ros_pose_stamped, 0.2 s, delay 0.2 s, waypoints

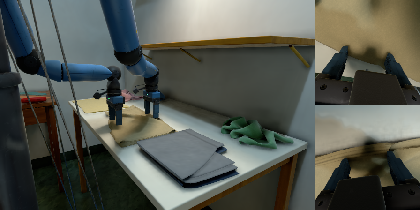R 553 -143 34, 0 0 -100, -57 -82 0, 79. L 386 -26 35, 0 0 -100, -57 -82 0, 78. Base. Camera -402 -577 350, 89 37 -25, 39 -92 0
right_pose: {position: {x: 0.5534, y: -0.1426, z: 0.0343}, orientation: {x: -0.954, y: 0.299, z: 0.001, w: 0.000}}
right_gripper: {position: 0.0787}
left_pose: {position: {x: 0.3863, y: -0.0259, z: 0.0347}, orientation: {x: -0.954, y: 0.299, z: 0.000, w: 0.001}}
left_gripper: {position: 0.0782}
base: {forward: 0.0000, left: 0.0000, turn_left: 0.000}

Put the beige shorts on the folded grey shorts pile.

right_pose: {position: {x: 0.5534, y: -0.1426, z: 0.0283}, orientation: {x: -0.955, y: 0.298, z: -0.001, w: 0.001}}
left_pose: {position: {x: 0.3863, y: -0.0259, z: 0.0267}, orientation: {x: -0.955, y: 0.297, z: -0.001, w: -0.001}}
base: {forward: 0.0002, left: -0.0001, turn_left: 0.001}
